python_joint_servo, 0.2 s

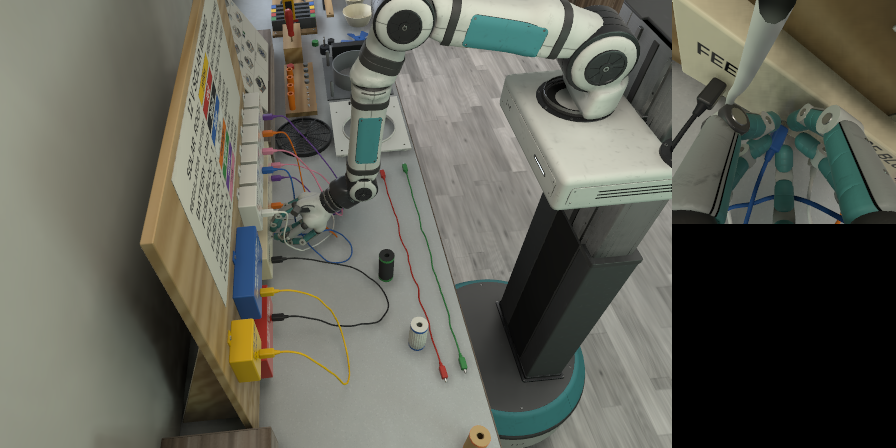R joints 5 70 105 -6 -50 109, 684 -35 111, 82 0 -57, -17 -95 -26, 22, tips 0 -19 146, 18 -6 147, 11 16 147, -12 16 147, -19 -7 147. Torso joints 922. Base. Camera 562 767 1059, -1 -65 -76, -100 8 -5
arm.servo_j([0.088, 1.220, 1.836, -0.100, -0.881, 1.899])
arm.gripper.move(0.022)
arm.move_thumb(0.000, -0.019, 0.146)
arm.move_index(0.018, -0.006, 0.147)
arm.move_middle(0.011, 0.016, 0.147)
arm.move_ring(-0.012, 0.016, 0.147)
arm.move_little(-0.019, -0.007, 0.147)
torso.move(0.922)
base.move(0.000, 0.000, 0.000)

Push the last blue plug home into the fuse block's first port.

arm.servo_j([0.092, 1.287, 1.810, -0.100, -1.050, 1.892])
arm.gripper.move(0.020)
arm.move_index(0.019, -0.006, 0.146)
arm.move_middle(0.011, 0.015, 0.146)
arm.move_ring(-0.015, -0.007, 0.137)
arm.move_little(-0.008, 0.013, 0.137)
